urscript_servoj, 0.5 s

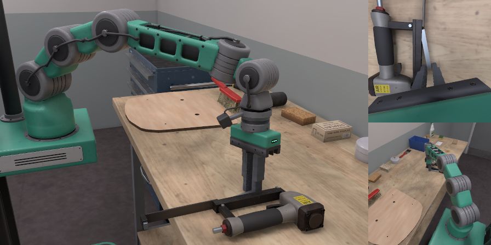R joints 43 47 12 48 17 68 -75, 498 -479 920, -2 -12 -99, -28 95 -11, 16. Torso joints 507. Camera 112 -1081 1370, 31 87 -38, 94 -33 1
servoj([0.7533, 0.8249, 0.2032, 0.8366, 0.2902, 1.1952, -1.3085])
rq_move(217)
set_torso([0.507])

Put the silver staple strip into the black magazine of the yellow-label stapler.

servoj([0.7507, 0.8115, 0.1974, 0.8416, 0.3025, 1.2084, -1.3196])
